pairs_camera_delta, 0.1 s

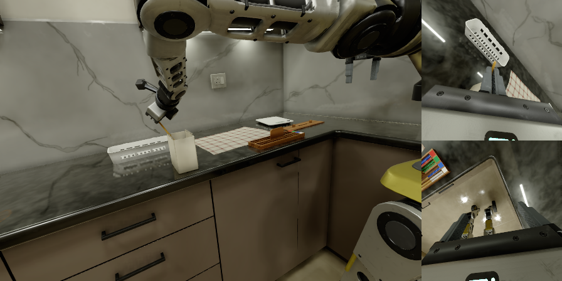R 614 -253 789, 11 96 27, 97 -16 18, 110. L -189 -78 695, -43 34 84, 53 -66 53, 4. Camera 1139, -11 -96 -27

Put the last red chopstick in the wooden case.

R: position x=+0 y=+0 z=+0 | L: position x=-2 y=-9 z=-3 rotation rx=-0.3 ry=-0.1 rz=+0.4 grip=-4
